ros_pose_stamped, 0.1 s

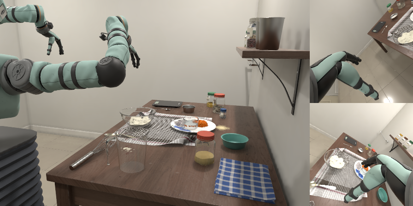R 401 -454 368, 11 14 -98, 94 -33 6, 81, tips 13 -10 103, 18 89 104, 3 90 105. L 438 -44 423, 0 0 -100, -100 0 0, 81, tips 13 10 103, 18 -89 104, 3 -90 105. Camera -612 -887 468, 93 28 -24, 29 -96 0
right_pose: {position: {x: 0.4007, y: -0.4539, z: 0.3678}, orientation: {x: -0.810, y: -0.579, z: -0.085, w: 0.026}}
right_gripper: {position: 0.0806}
right_thumb: {thumb_x: 0.0126, thumb_y: -0.0105, thumb_z: 0.1033}
right_index: {index_x: 0.0178, index_y: 0.0891, index_z: 0.1043}
right_middle: {middle_x: 0.0034, middle_y: 0.0897, middle_z: 0.1053}
left_pose: {position: {x: 0.4378, y: -0.0443, z: 0.4232}, orientation: {x: 0.707, y: -0.707, z: -0.001, w: 0.000}}
left_gripper: {position: 0.0806}
left_thumb: {thumb_x: 0.0127, thumb_y: 0.0103, thumb_z: 0.1033}
left_index: {index_x: 0.0178, index_y: -0.0890, index_z: 0.1043}
left_middle: {middle_x: 0.0034, middle_y: -0.0895, middle_z: 0.1053}

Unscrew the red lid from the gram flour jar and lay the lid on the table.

right_pose: {position: {x: 0.4456, y: -0.5012, z: 0.3521}, orientation: {x: -0.872, y: -0.465, z: -0.154, w: 0.013}}
right_thumb: {thumb_x: 0.0126, thumb_y: -0.0103, thumb_z: 0.1033}
right_index: {index_x: 0.0178, index_y: 0.0890, index_z: 0.1043}
right_middle: {middle_x: 0.0034, middle_y: 0.0896, middle_z: 0.1053}
left_pose: {position: {x: 0.4378, y: -0.0442, z: 0.4234}, orientation: {x: 0.707, y: -0.707, z: 0.000, w: 0.000}}
